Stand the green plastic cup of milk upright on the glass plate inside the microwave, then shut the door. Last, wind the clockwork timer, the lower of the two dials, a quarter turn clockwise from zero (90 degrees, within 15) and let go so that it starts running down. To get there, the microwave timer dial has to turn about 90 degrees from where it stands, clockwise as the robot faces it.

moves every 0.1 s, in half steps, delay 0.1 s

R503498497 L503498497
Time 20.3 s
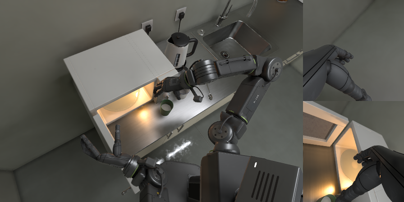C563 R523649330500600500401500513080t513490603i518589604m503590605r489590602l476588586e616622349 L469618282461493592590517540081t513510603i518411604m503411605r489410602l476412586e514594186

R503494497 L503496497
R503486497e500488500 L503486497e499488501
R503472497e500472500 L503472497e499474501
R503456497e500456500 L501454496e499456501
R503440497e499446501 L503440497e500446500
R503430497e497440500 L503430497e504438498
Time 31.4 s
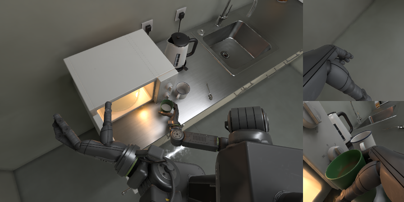C563 R532716347437536569574500568080t513491604i518588605m503588605r490588602l476587586e612682286 L469578282461493592590517540081t513510603i518411604m503411605r489410602l476412586e514554186

Rt500512500i500488500m500488500r500488500
Rt500509500i500493500r500493500l500495502
Rt500505500i500499500m500499500r500496500l500495502
Rt500510501i500497501
Rt501515501i500494501m500499500
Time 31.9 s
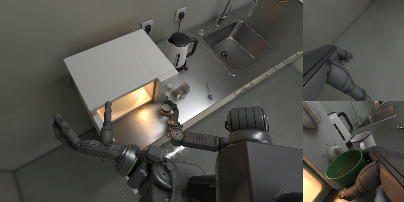C563 R532716347437536569574500568063t513501604i518577605m503577605r490575602l476577591e612682286 L469578282461493592590517540081t513510603i518411604m503411605r489410602l476412586e514554186

R501498499500498500500i500493501m500497500r500498500
R502492494t501515500i500490500m500494500l500497500
R504482490500494500500
R506462478500492500500r500497500
R507444468500486500500
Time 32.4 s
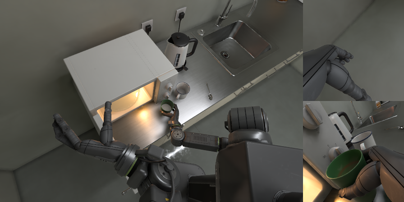C563 R532714347436536568572500569061t513503605i518576605m503577605r489576602l477573591e613681286 L469578282461493592590517540081t513510603i518411604m503411605r489410602l476412586e514554186

R503428457501482501500
R494422449501478501500
R476430446501472501500
R453444448500468500500
R421462454500466500500
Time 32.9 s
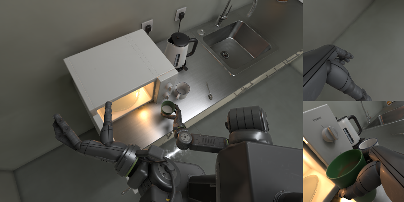C563 R530702338427536558562500578061t513503605i518576605m503576605r489575602l476573591e620677284 L469578282461493592590517540081t513510603i518411604m503411605r489410602l476412586e514554186

R396476461500466500500
R379486468501470501500e425542527
R374492471501472501500e412544526
R384494477501476501500e416538525
R400496480500478500500e426530523
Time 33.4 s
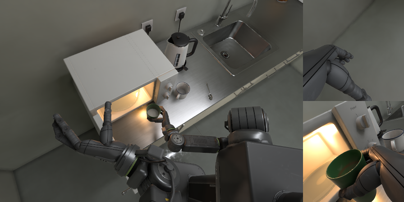C563 R509698330417536542545500589061t513503605i518576605m503576605r489575602l476573591e611683288 L468578282461493592590517540081t513510603i518411604m503411605r489410602l476412586e514554186

R427496486500482500500e445520526
R451498489e462512528
R474498493
R489498498500496500500
Rt500515499
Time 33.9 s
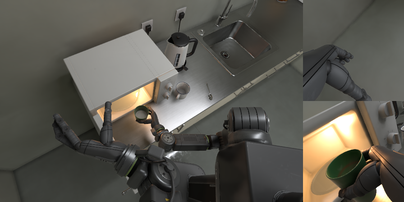C563 R496698328413536535537499593061t513503605i518576605m503576605r489575602l476573591e600687293 L469578282461493592590517540081t513510603i518411604m503411605r489410602l476412586e514554186

hold
hold
hold
R499498504
R489500512
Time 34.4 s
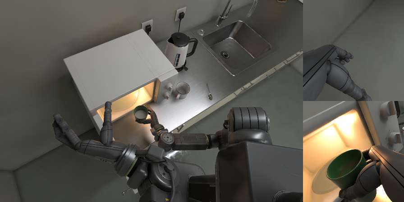C563 R495698328413536534536500593061t512503604i518576605m503576605r489575602l476573591e600687294 L469578282461493592590517540081t513510603i518411604m503411605r489410602l476412586e514554186

R475500528
R460500542e456508544
R444500560e440506564
R432502573e428504569
R423502584e420502557
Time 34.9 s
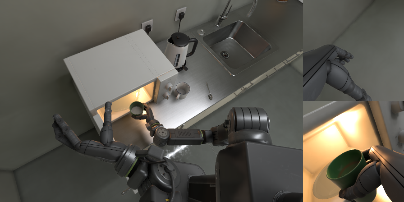C563 R488698335413536534536500593061t512502604i518576605m503576605r489575602l476573591e594688299 L469578281461493592590517540081t513510603i518411604m503411605r489410602l476412586e514554186

R420500587e416502538
R419500588
R420500584
R428502578
R439504569
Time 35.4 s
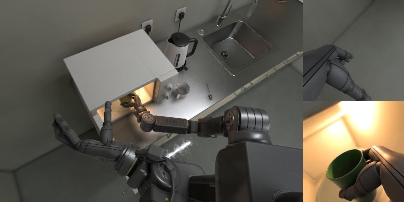C563 R472699353413536534536500593061t512502604i518576605m503576605r489575602l476573591e578688308 L469578282461493592590517540081t513510603i518411604m503411605r489410602l476412586e514554186

R455508554
R467510540t502516500m500496499
R479512527
R488512516
R496512507
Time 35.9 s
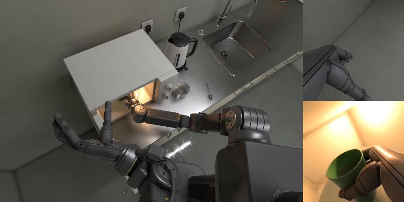C563 R464701363413536534536500593061t513503604i518576605m503576605r489575602l476573591e568686313 L469578282461493592590517540081t513510603i518411604m503411605r489410602l476412586e514554186

R499510501
hold
hold
R503502497
hold
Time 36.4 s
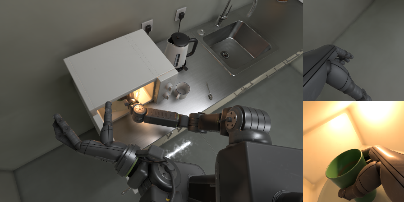C563 R463703364413536534536499593061t514503604i518576605m503576605r489575602l476573591e567686313 L469578282461493592590517540081t513510603i518411604m503411605r489410602l476412586e514554186

hold
Rt499508500i499496500m500498500r500499500
Rt499500500i499500500m499500500r499500500
Rt500499500i500501500m500501500r500501500l500501500
Rt500498500i500501500m500502500r500502500l500502500
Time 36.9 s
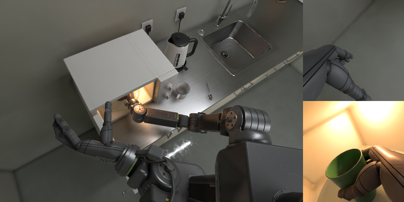C563 R463703364413536534536499593063t514501604i518577605m503577605r489575602l476573591e567686313 L469578282461493592590517540081t513510603i518411604m503411605r489410602l476412586e514554186

Rt500498500i500502500m500503500r500503500l500503500
Rt500498500i500503500m500503500r500503500
Rt499493500i500508500m500508500r500509500l500508497
Rt499490499m500510500r500510500l501510495
Ri500506499
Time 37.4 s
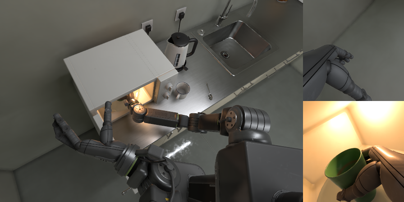C563 R463703364413536534536500593075t514496605i518584605m503583605r489582602l476580590e567686313 L469578282461493592590517540081t513510603i518411604m503411605r489410602l476412586e514554186

R501498499i500504499r500506500l500506497
Rr500503500
hold
R507498495 L502504494500502500500
R518496492 L502514491497504500500
R536494484 L499534486492510501500
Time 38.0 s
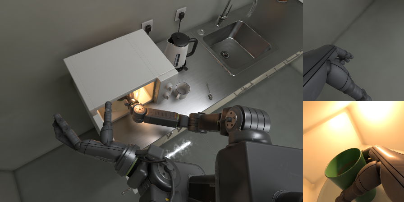C563 R464703364413536534536500593080t513490603i518589604m503589605r489590602l477588586e567686313 L469578282461493592590517539081t513510603i518411604m503411605r489410602l476412586e514554186

R555492477 L497558479486516501500
R570492463 L495582472480524501500
R578492449 L494602465477528501500
R582492429 L493614462473532500500
R584492409e583504458 L492620461470534500500
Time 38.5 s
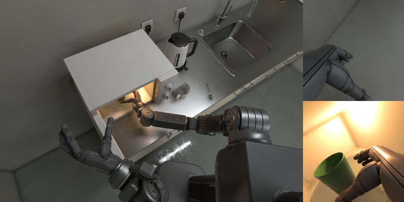C563 R475702357413536533536500593080t513490603i518589604m503589605r489590602l477588586e577687311 L468592278473503596594521525081t513510603i518411604m503411605r489410602l476412586e510558181

R587492393e584500460 L492624461470536500500
R588494383e583494470 L492624461469536502500
R594494385e586488469 L492626461469536502500
R603496393e593482468 L493624462469536502500
R614496414498504506500e600474463 L492624464470536500500e465588440
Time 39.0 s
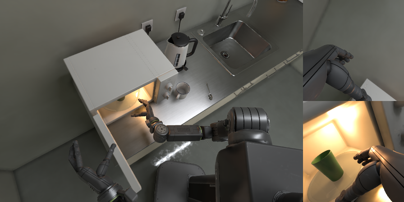C563 R492701337413536534536499593080t513490603i518589604m503589605r489590602l477588586e594687304 L466617271497522597597525498081t513510603i518411604m503410605r489410602l476412586e502570171

R621498442494512513500e601468464 L492624464470534500500e468596440
R626500475490518520500 L492624464470534500500e472602441
R628504507486524528500 L492624464469534502500e479614439
R630506535483528531500 L492624466470536503500e485622441
R629506556483530531500 L491624465470536503500e491620450
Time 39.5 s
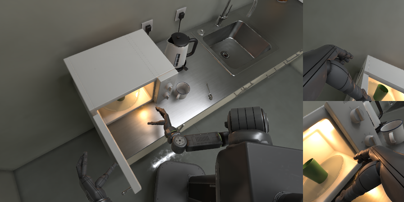C563 R515701329413529540544509589080t513490603i518589604m503589605r489590602l477588586e614680298 L465642264519541589593522470081t513510603i518411604m503410605r489410602l476412586e496588160

R629504569483530531500 L488624465470534503500e492590476
R628504573483528531500 L488624465469532502500
R620504572485528529500 L490624467468532503500e478508552
R612506567486526528500 L493622469469534502500e476496567
R593504558490522523500 L497622470469536502500e474512571
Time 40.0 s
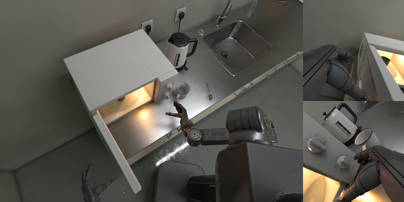C563 R540702342417517553556529578080t513490603i518589604m503589605r489590602l477588586e631668298 L463667257537557573583515446081t513510603i518411604m503410605r489410602l476412586e493603158

R571504544493518517500 L497620473467536501500e477526568
R547502528495512512500 L505612483469534502500
L513600501472532502500
L527580524477526501500
L538558547
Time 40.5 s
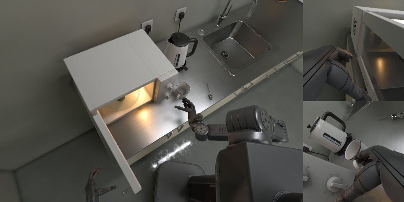C563 R551702349421511560559538571080t513490603i518589604m503589605r489590602l477588586e638661298 L464690253551570551568504427081t513510603i518411604m503410605r489410602l476412586e488608172

L543536557
L540518551
L529506537
R503498497 L518500519
hold
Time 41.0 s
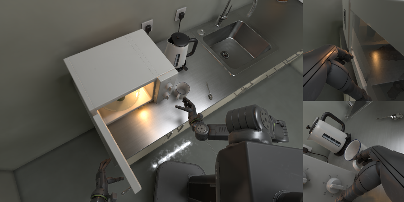C563 R551702349421511560559538571080t513490603i518589604m503589605r489590602l477588586e638661298 L470696262553572545564500423081t513510603i518411604m503410605r489410602l476412586e487612181

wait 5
L503498497
hold
hold
hold
Rt500502500i499495501m500497500r500498500l500499501 L510498504
Rt500507501i499490501m500491500r500492500l500494503 L518498510
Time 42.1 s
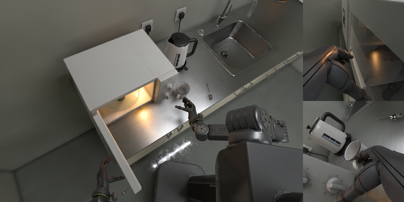C563 R551702349421511560559538571080t513490603i518589604m503589605r489590602l477588586e638661298 L471696263553572545564500423081t513510603i518411604m503410605r489410602l476412586e487612181

Rt500512501i500486501m500487501r500488500l500491504 L532498518500498500500
Rt500511501i500492500m500492501r500492500l500494503 L544498526501496499500
Rt500514501i500496500m500498500r500493500l500495502 L552500532501494499500
Rt499502500m500499500r500499500l500496502 L558500540503492497500
Rt500504500i500498500r500496500 L565500550504490496500
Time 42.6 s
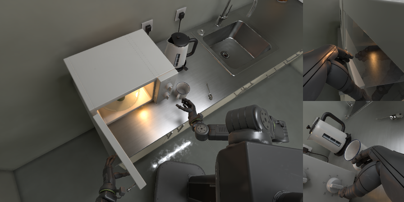C563 R551702349421511560559538571059t513505605i518575605m503578605r489578602l477579590e638661298 L478696267552572546566500425081t512510603i518411604m503410605r489410602l476412586e487614179

Rt501518499i500489500m500493500r500497500 L572498561504488496500
Rt500500499i500499500m500498500r500498500 L576498571505488494500
Rt500503500i500498500m500498500r500499500 L577498576507488495500
Rt499490500i500505500r500499500 L573498583507486495500
Rm500499500 L567498587507484495500
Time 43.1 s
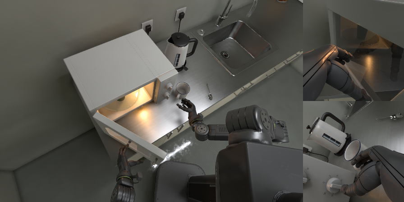C563 R551702349421511560559538571050t513510605i518571606m503575605r489575602l477576591e638661298 L492696280551569552571500430081t513511603i517410604m503410605r489410602l476412586e489630175

L558498591507484495500
L550498598507484495500
L540498602505486497500
L532498606505488497500
L523498603
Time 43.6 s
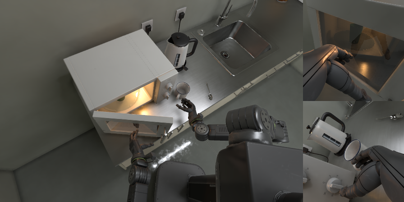C563 R551702349421511560559538571056t512505605i518574606m503574605r489574602l477576591e638661298 L502696299548565559578500437081t513511603i517411604m503410605r489410602l476412586e497652183

L514500598
L505498590
L498498581
L491498570e514492574
L488498559e516496563
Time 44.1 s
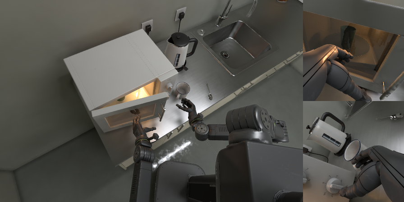C563 R551702349421511560560538571056t512505605i518574606m503574605r489574602l477576591e638661298 L504696318547564561579500439081t513511603i518411604m503410605r489410602l476412586e501655201

L487498548e517498553
L487498539e514498545
L485498532e512496540
L485498529e511494536
L485496526e510494533
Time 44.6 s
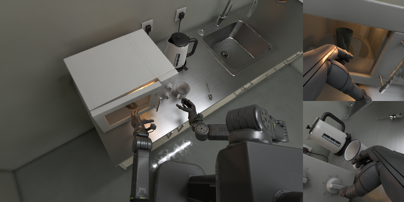C563 R551702349421511560559538571056t512505605i518574606m503574605r489574602l477576591e638661297 L501696327547564561579500439081t513511603i517412605m503410605r489410602l476412586e504654212

L487496523e510494531
L491498519i501495499e508496524
Li502494498m501497499
Li502492497m501495499
Lm502493499
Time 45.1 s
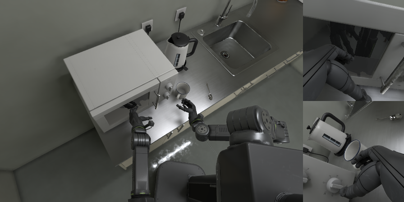C563 R552702349421511560559538571056t512505605i518574606m503574605r489574602l477576591e638661298 L499695330546564561580500440081t513510603i516417606m502416606r489410602l476412586e506654216

Li503489496m502492499
Li503488496m502491499
Li503487495m502490498
Li503486495m502489498
R498502506 Li504485494m503489497
R496504507 Li504484494m503488497
Li504484493
R496504507 Li504483493m503488496
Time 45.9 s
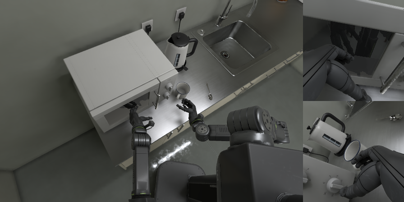C563 R552702349421511560559538571056t512505605i518574606m503574605r489574602l477576591e638661298 L499695330546564562580500440081t513511603i517416606m503413606r489410602l476412586e506654216

R498504506 Li504483493m503488496
Li504484494m503487496
Li504483493
Li505482492m503488496
R496502504 Li505482491m503488496
R492504506497504503500 L494500500i505482491m503487496
R486506506495508509500 L492500485i505482491
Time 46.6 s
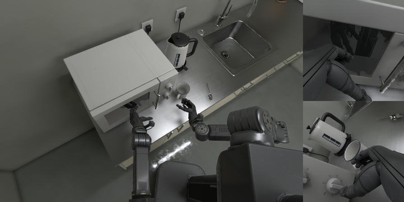C563 R552702349421511560559538571056t512505605i518574606m503574605r489574602l477576591e637661298 L499695329546564561580500440081t513511603i517414605m503411606r489410602l476412586e506654216

R476510508491516516500 L486498455m503488496
R466512508487522523500 L477498423i504484491
R459514507483526528500 L474498388m501495498
R456512504482528532500 L473500364i499498499m498506502
R459512504482528532500 L477498348i497508504m497510503
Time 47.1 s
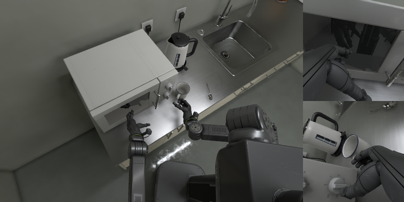C563 R546705352428506569562551560056t512505605i518574606m503574605r489574602l477576591e632667295 L496696318546564561580500440081t513511603i522399599m506400602r489410602l476412586e503655206

R462512507482530532500 L478498347i496510505
R462512509482530532500 L482498358i497509504m499505502
R464512513483528531500 L483498375
R463508521486522525500 L487498403
R466506526491514516500 L490498430m500501500
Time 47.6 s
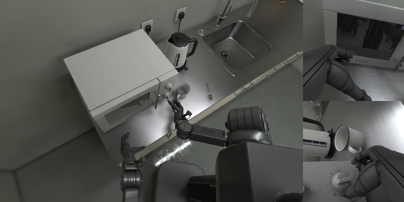C563 R539707354442500581558570541056t512505605i518574606m503574605r489574602l477576591e620678290 L491696291546564561580501440081t513511603i518410604m503410605r489410602l476412586e499654179

R469502534495508509500 L496498459
R474500538e468516530
R477500538
R482500532
R489500522
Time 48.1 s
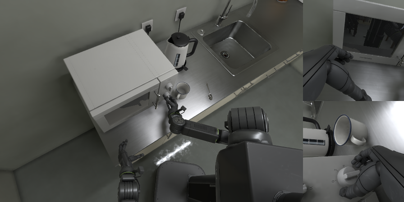C563 R533708361446499584556574536056t512505605i518574606m503574605r489574602l477576591e612682293 L489695285547564561580500439081t513510603i518410604m503411605r489410602l476412586e498651171

hold
hold
hold
hold
hold
hold
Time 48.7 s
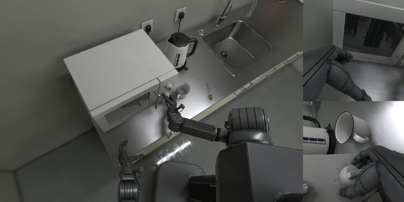C563 R532708363446500584557574536056t512505605i517574606m503574605r489574602l477576591e610683295 L490695284547564561579500439081t513510603i518410604m503411605r489410602l476412586e498651171

hold
L501500501
hold
Ri500500499
Rt501500499
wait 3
Rt500505501i500495501m500497501r500497500l500497500
Rt500510501i500490501m500492501r500492500l500492500
Rt499513500i500487500m500488500r500488500l500488500
Rt499511500i500488500m500488500r500488500l500488500
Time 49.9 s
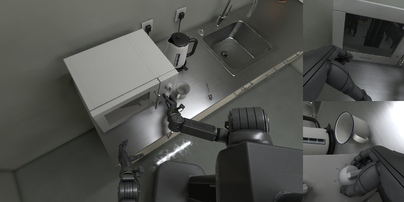C563 R532708363447500585557574536046t513511605i518567606m503572606r489569602l477570592e610683295 L490695285547564561579500439081t513510603i518410604m503411605r489410602l476412586e498651172

Rt500498500i500489500m500487500r500488500l500488500
Rt500499500i500499500m500494500r500495500l500495500
Rt501515497i500492498m500499499l500499500 L501500501
Rt503533490i499486495m500498498
R499498501499498501500t504543483i499479493m501494497
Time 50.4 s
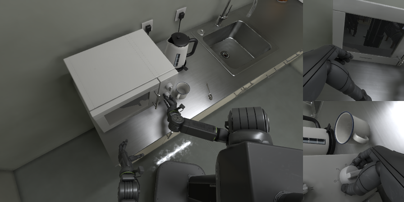C563 R532708363446500584556574536034t513513604i518560605m503560605r489558602l477559592e610683295 L490695285547564561579500439081t513510603i518410604m503411605r489410602l476412586e498651172

R499500501491500513500t504540484
R500500503482498527500t504540482i499474491m501489496r500496500l500497500
R500502503470500546500e533482526
R500502503463498560500l500497500e549468554
R500502503453498574500e562456569
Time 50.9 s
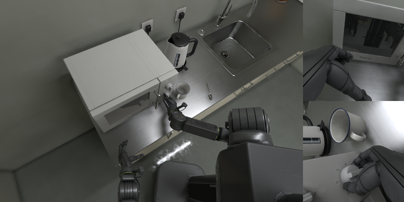C563 R532707363446500584545585529031t511517604i516561605m503561605r489555602l477557592e611682295 L490696284547564561579500439081t513510603i518410604m503411605r489410602l476412586e498651172

R499502501445498583500e569448561
R499502501440498589500
R497502500438498594500t509541482e568440544
R497500500438498594500e567426560
R497500500439498593500e560426562
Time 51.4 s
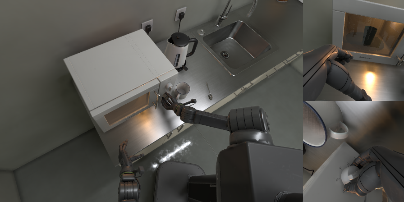C563 R532707363446499584491599495031t508516604i516560605m503561605r489554602l477556592e624673305 L490696285547564561579500439081t513510603i518410604m503411605r489410602l476412586e498651172

R497498500441498587500e546442538
R497498500447498581500t512541482i501476492e532464509
R497498500455498569500e519482493
R499498501462498557500
R499498501477498538500
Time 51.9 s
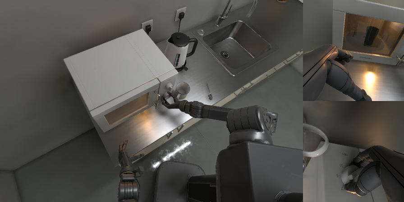C563 R532708363446500584442573463031t508517604i519560605m504561605r489554602l477556592e633663311 L490695285547564561579500439081t513510603i518410604m503411605r489410602l476412586e498651172

R501500501486500522500
Rt513540481i497475491m499487496
hold
hold
Rt513540481m501488497
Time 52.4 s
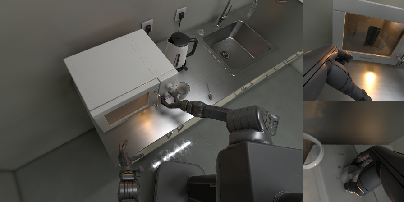C563 R532708363446500584434562458031t510517604i517561605m502561605r489554602l477556592e633663308 L489696285547564561579500439081t513510603i518410604m503411605r489410602l476412586e498651172

Rt510534487i500479494m501491498
R500500503t503514497i500491498m500497499
Rt497500500i501500500m500501500
Rt498499500i500501500m500502500r500502500l500502500
Rt498499500i500502500m500502500r500503500l500503500
